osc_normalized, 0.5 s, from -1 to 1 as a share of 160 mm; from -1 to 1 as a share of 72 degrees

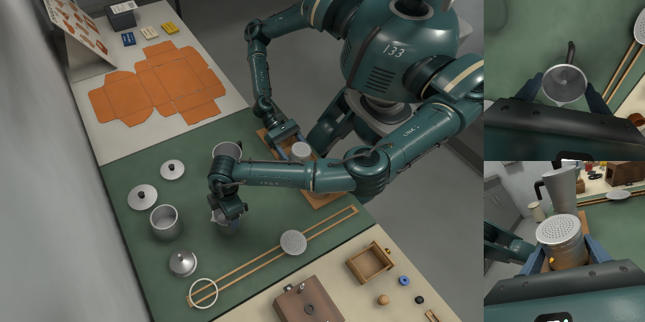R 283 2 821, -11 93 -34, 99 12 0, 73. L 590 80 858, 0 0 -100, 1 100 0, 79. Base. Camera 750 447 1674, -28 -50 -82, -87 49 0

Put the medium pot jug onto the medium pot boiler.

[0.001, -0.004, 0.000, 0.000, 0.000, 0.000, -0.16, -0.165, -0.044, 0.267, 0.000, 0.001, 0.017, -0.26, 0.000, 0.000, 0.000]
